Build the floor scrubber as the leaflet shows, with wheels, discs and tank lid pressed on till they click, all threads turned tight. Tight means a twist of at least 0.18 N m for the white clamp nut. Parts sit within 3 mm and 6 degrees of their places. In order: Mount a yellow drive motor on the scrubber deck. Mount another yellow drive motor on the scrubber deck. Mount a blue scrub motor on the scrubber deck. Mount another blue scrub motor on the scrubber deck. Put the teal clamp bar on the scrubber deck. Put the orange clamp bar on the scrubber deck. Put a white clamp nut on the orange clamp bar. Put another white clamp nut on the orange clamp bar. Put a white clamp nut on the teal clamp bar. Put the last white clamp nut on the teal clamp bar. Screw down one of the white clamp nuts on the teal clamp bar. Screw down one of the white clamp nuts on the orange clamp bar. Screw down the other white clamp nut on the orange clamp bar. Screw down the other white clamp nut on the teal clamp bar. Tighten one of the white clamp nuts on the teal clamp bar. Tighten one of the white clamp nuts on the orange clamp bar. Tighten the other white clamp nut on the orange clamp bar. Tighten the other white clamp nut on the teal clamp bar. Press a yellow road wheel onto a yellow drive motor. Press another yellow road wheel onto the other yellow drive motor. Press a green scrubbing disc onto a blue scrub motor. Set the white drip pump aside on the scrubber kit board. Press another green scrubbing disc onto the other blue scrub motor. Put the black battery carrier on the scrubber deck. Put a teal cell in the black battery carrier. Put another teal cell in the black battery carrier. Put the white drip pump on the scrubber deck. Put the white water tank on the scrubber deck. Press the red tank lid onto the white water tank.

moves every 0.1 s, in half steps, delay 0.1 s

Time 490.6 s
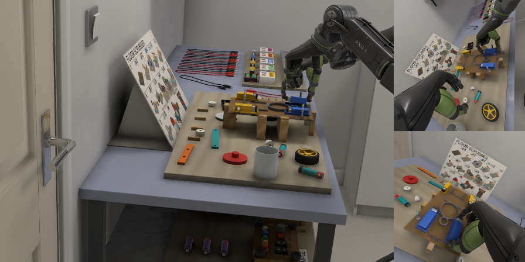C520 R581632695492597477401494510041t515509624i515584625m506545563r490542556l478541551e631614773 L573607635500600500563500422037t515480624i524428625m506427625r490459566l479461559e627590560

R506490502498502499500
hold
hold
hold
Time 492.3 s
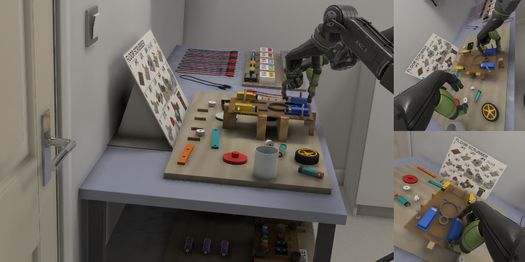C520 R581632696492597477401495510041t516508624i515584625m506545563r490543556l478542551e631615774 L573607635500600500563500422037t515480624i524428625m506427625r490459566l479461559e627590560

R503502499515500496500
R502502494520498492500
R500504493521498490500t499517499
R501504496517500492500
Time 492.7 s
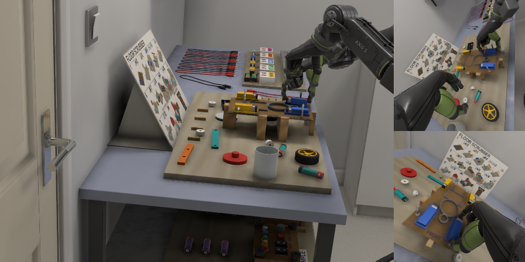C520 R581633696496599488400498509041t516509624i514584625m506545563r490543556l478542551e628613771 L573607635500600500563500422037t515480624i524428625m506427625r490459566l479461559e627590560

R501502498509500497500
R500500500
hold
R502498501
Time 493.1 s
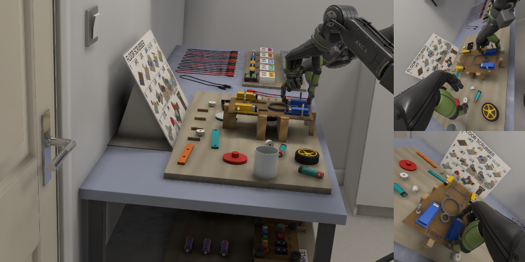C520 R581634695499600494400500509041t515509624i515584625m506545563r490543556l478542551e625612767 L573607635500600500563500422037t515480624i524428625m506427625r490459566l479461559e627590560

hold
hold
Rt500509500i501491500
R503496502t501500500i500499500
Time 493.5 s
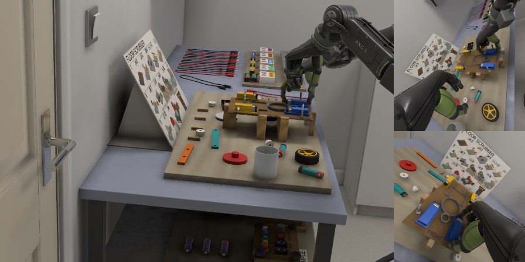C520 R581634695499600494400500509041t515509624i515584625m506545563r490543556l478542551e625612767 L573607635500600500563500422037t515480624i524428625m506427625r490459566l479461559e627590560

Rt500498500i500502500
R502494501t500496500i500504500
R502480501t500495500i500506500m500499503r500499502l500499501
R502466504m500499507r500497503l501498505
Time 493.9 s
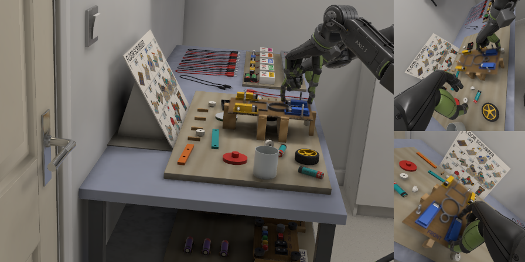C520 R581633695499600494400500509046t515505625i515588625m506545563r490543556l478541551e625612767 L573607635500600500563500422037t515480624i524428625m506427625r490459566l479461559e627590560

R502464504t500498500i500502500m500498507r500498506l501499504
R502468504m500500506r500499504l501498504
R503480502m500500504l500499504
Rm500500503r500500502l500500504
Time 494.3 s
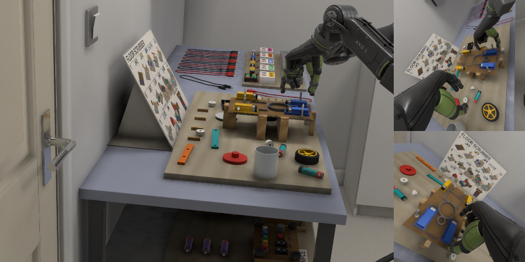C520 R581626696499600494400499509050t515503625i515591625m506544571r490540561l479539556e623609766 L573607635500600500563500422037t515480624i524428625m506427625r490459566l479461559e627590560

Rm500500502r500500502
Rr500500502
Rr500500502 Li500499500
Rr500500502 Lt500503501i499495502m500505498
Rr500500502 Lt500513502i497484503m499519487
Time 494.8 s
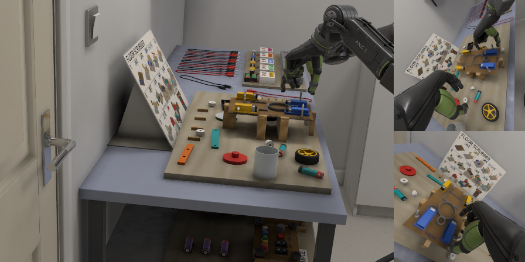C520 R581626696499600494400500509050t515503625i515591625m506544574r490540564l478539559e622608766 L573607635500600500563500422038t515480624i524427625m506427625r490459566l479461559e627590560

Lt500524500i495475500m499526470
Lt500527498i494475497m500521461
Lt500520497i494484496m501510470
Lm501501483
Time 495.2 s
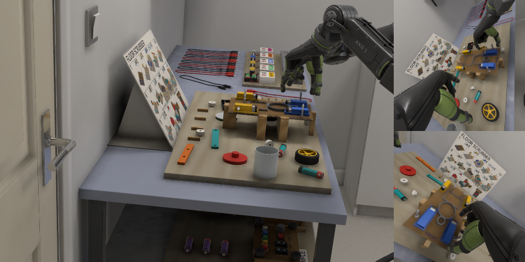C520 R581626696499600494400500509050t515503625i515591625m506544574r490540566l478539559e623608766 L573607635500600500563500422065t515506625i518398625m506455588r490459566l479461559e627590560

Lm500501491
Li500497499
R503494507500498500500 L498502503500498500500t500495501i500506500m500501497
R502482536502482501500 L475520515503488499500t500489502i500512501
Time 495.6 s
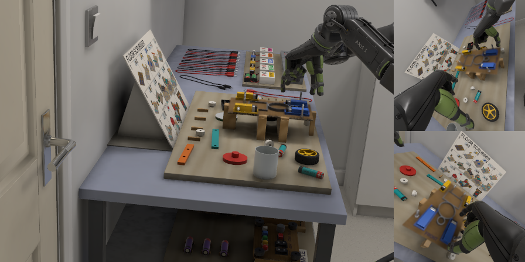C520 R581626696499600494400500509050t515503625i515591625m506544574r490540566l478539559e623608766 L573607635500600500563500423070t515512623i515397625m506456575r490459566l479461559e627590560

R504466568502464501500e541470584 L447542527507476497500t500486501i500513498
R507452599503448499500 L425562538509466494500t500488497i500512490
R508444615503438499500 L412572544511460495500t500490493i501513483
R507442617502436501500 L406576545511456495500t500489486i501510486
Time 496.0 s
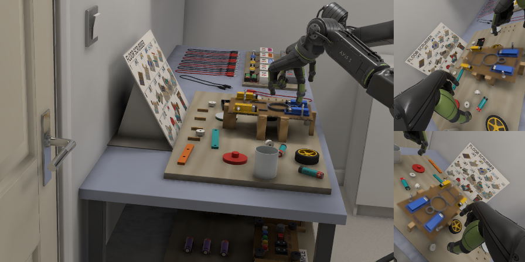C520 R582619712500600497402500479050t515503625i515591625m506544574r490540566l478539559e631603781 L560617641503600506577501436044t515496623i515416619m506456574r490459566l479461559e622594565

R508442612503438502500 L404576544511454495500t501490485i501510492
R506452589503448502500 L406578542511456498500t501489489i500503498
R505464564502462501500 L404578541511456498500t501492495i500503499
R505482532502480501500 L407578540512456496500t500498500i501503499m500500499
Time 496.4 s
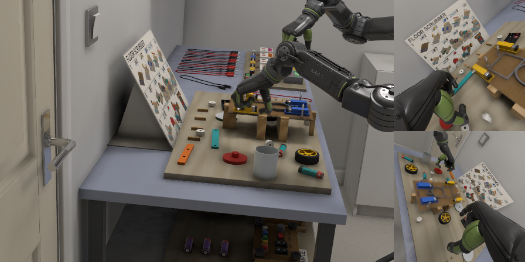C520 R583608734500600499419499442050t515503625i515591625m506544574r490540566l478539559e648595798 L539634651504599515593502464025t516482607i516426608m506456574r490459566l479461559e613603579

L411576538511458498500t500499500i500503500m500501500
R503498499501498498500 L430568532508466498500t500497499m500501500
R502498497 L454554522506476499500t500500499m500500501
L476532510503486499500t501495498i501506498m500500498r500500499l500500499
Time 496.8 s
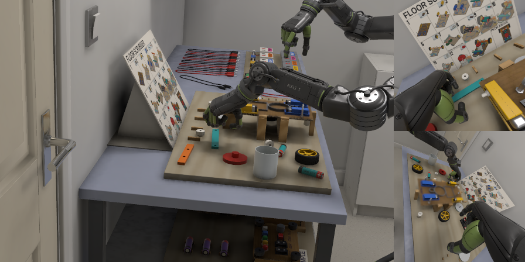C520 R583607737500600500423500437050t515503625i515591625m506544574r490540566l478539559e650593799 L522650660503597523600500491020t516478607i517429608m506457574r490459566l479461559e607609598

Lt501498500i500501500m500499500r500501501l500500501
Lt500496499i500503499m500500499r500501500l500500499
Lt500501501i499497501m500500501r500500501l500500501
hold
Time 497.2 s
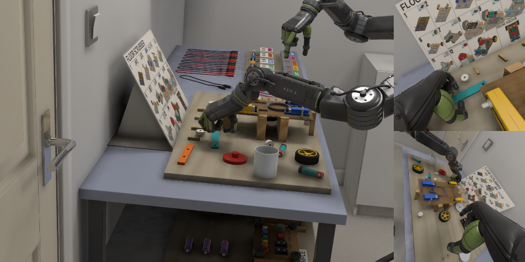C520 R584607736500600500423500437050t515503625i515591625m506544574r490540566l478539559e650593799 L520652660502597524600500495016t517475606i517432607m506457573r490460566l478461559e606610602

hold
R501500498 L500498500i500499500
R502500497
hold
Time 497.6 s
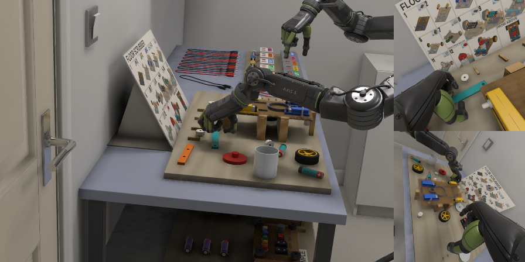C520 R583607736500600500423500437050t515503625i515591625m506544574r490540566l478539559e650593799 L519653661502597524600500495019t517477607i517429608m506457574r490460566l478461560e606610602

L501498498
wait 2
L499506502
L497514505499498502500
L497518505
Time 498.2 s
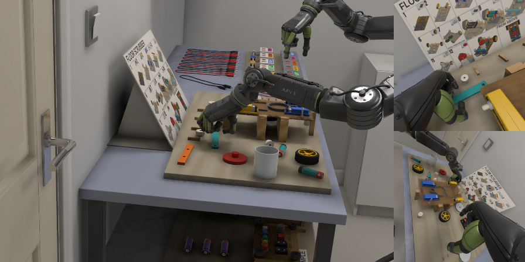C520 R584607736500600500423500437050t515503625i515591625m506544574r490540566l478539559e650594799 L519654661501597524600500495019t517477607i517429607m506457574r490460566l478461560e606610603

L499518504
L501516503
L502514504
hold
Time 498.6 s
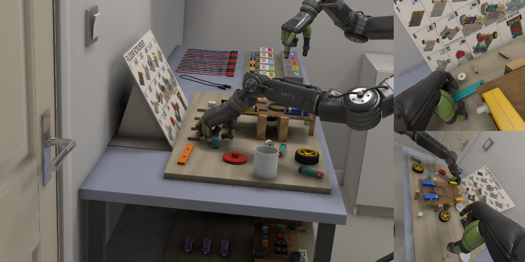C520 R583608736500600500423500437050t515503625i515591625m506544574r490540566l478539559e650594799 L518658662501597524600500496019t517477607i517429607m506457574r490460566l478461560e606612605

L501502498
Le497494498
hold
hold
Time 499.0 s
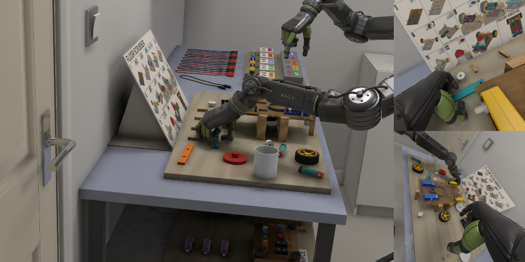C520 R583608736500600500423500437050t515503625i515591625m506544574r490540566l478539559e650594799 L518659662501597524600500496019t517477607i517429607m506457574r490460566l478461560e606612606

Lt501495500i501505500
hold
Li500505500
Li500505500
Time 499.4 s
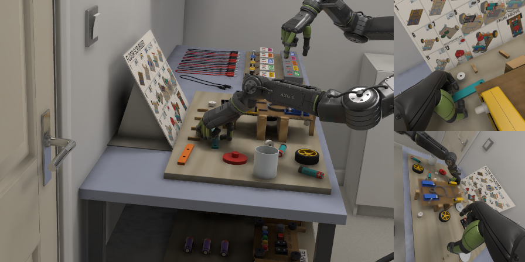C520 R583607736500600500423500437050t515503625i515591625m506544574r490540566l478539559e650594799 L518659662501597524600500496013t518473607i518434607m506457574r490460566l478461560e605611605

Lt500499500
Lt500498500i501505500
Lt500497500i501505500
Li500501500
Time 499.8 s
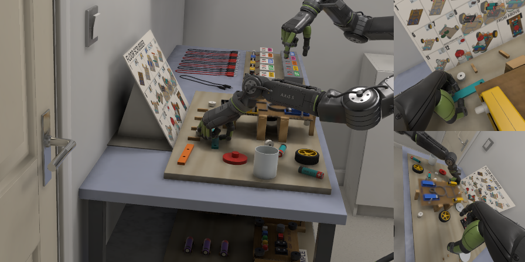C520 R583607736500600500423500437050t515503625i515591625m506544574r490540566l478539559e650594799 L518659662501597524600500496008t518471607i518438608m506457574r490460566l478461560e605611605

Lt500498498i500502498m500500499r500500499l501500499
Lt500495497i501505497m500500497r500500497l501500497
Lt501492496i502508496
Li501508496m500500497r500500497l501500497
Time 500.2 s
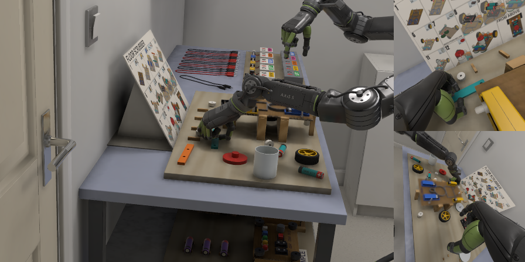C520 R583608736500600500423500437050t515503625i515591625m506544574r490540566l478539559e650594799 L518659662501597524600500496007t518470606i518439608m506457572r490460564l479461558e605611605

Lt500492497i501510496m500500497r500500497l501500498
Lm500500497r500500497l500500498
Lm500500497r500500497l500500498
L504492498
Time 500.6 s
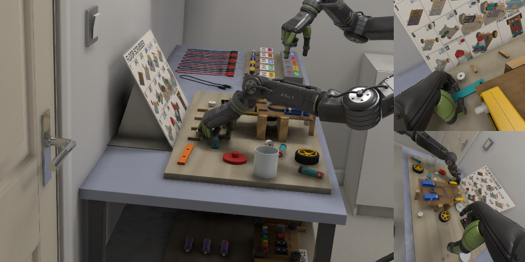C520 R584607736500600500423500437050t515503625i515591625m506544574r490540566l478539559e650594799 L518659662501597524600500496006t518469607i518439608m506457568r490460561l479460555e605611605

L502462497m500500497r500499497l500499498
L501422498
L501390498m500500497r500499498l500499498
L506376499
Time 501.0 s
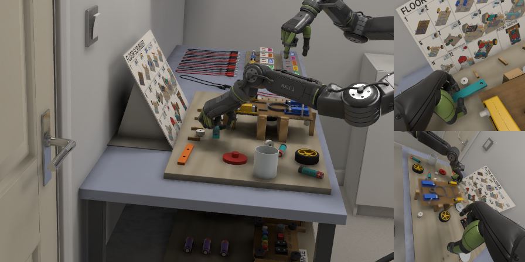C520 R583608736500600500423500437050t515503625i515591625m506544574r490540566l478539559e650594799 L518648662501597524600501496006t518469607i518439608m506457565r490459558l478459553e604609604

L520374506m500499498r500499498l500499498
L541388514e491458484
L577432526501502498500e504484473
L606472539501504498500m500499500r499498500e513508470
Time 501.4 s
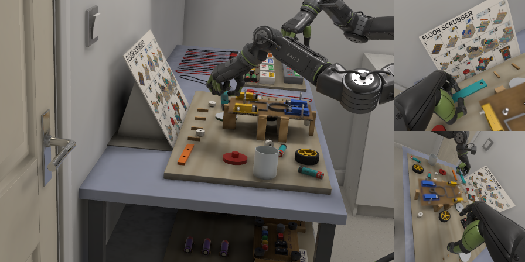C520 R583607736500600500423500437050t515503625i515591625m506544574r490540566l478539559e650594799 L524623665500597524600501496007t518469607i518439608m506456563r490458556l478458551e602599601

L622500545e516524477
L625506545500504500500e514524483
L626510546
L624508546501504498500
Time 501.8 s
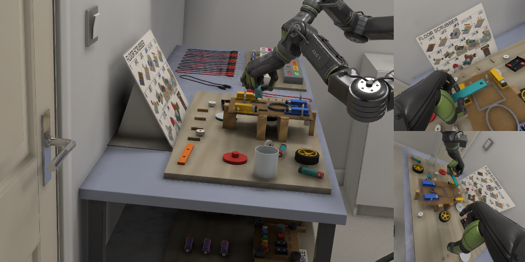C520 R584608736500600500423500437050t515503625i515591625m506544574r490540566l478539559e650594799 L550623674500597524600501493007t518469607i518439608m506455563r490457556l478458551e605603595

L622508548499506497500
L618510544
L600514538
L576518528501502498500e500516522
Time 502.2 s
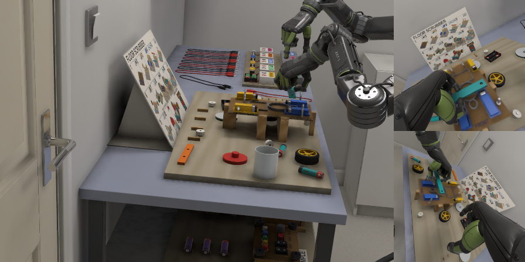C520 R584607736500600500423500437050t515503625i515591625m506544574r490540566l478539559e650594799 L576625683501597524600501491007t518469607i518439608m506455563r490457556l478458551e606608598

L541512514
hold
hold
hold
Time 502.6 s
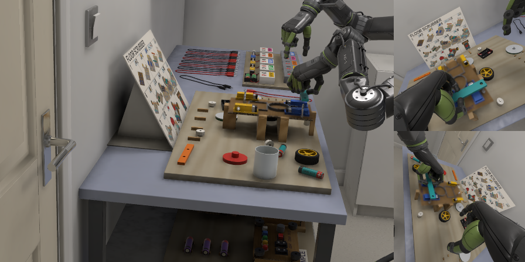C520 R583607736500600500423500437050t515503625i515591625m506544574r490540566l478539559e650594799 L583628686502597524600501490007t518469607i518439608m506455563r490457556l478458551e606610601

L501498498500502500500
L501502498498502499500
L501508498
L501510498498502499500
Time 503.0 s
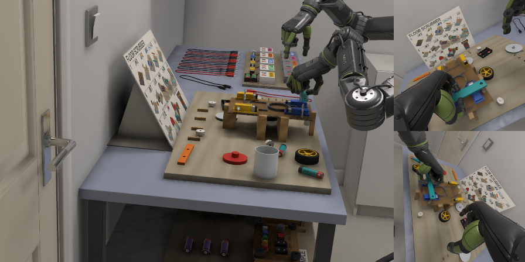C520 R583607736500600500423500437050t515503625i515591625m506544574r490540566l478539559e650594799 L583628686503597523599500489007t518469607i518439608m506455563r490457556l478458551e606610601

L501510498
L501510498
L501510498
L501508498
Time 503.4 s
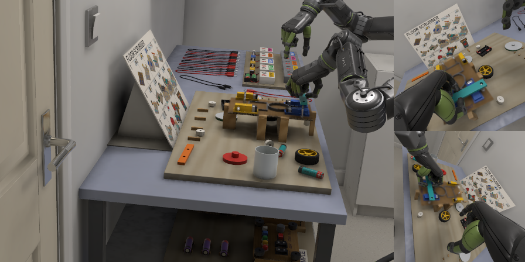C520 R583608736500600500423500437050t515503625i515591625m506544574r490540566l478539559e650594799 L583631686503597523599499488007t518469607i518439608m506455563r490457556l478458551e607611600

L502508497
L502508497
L501508498
L501510498
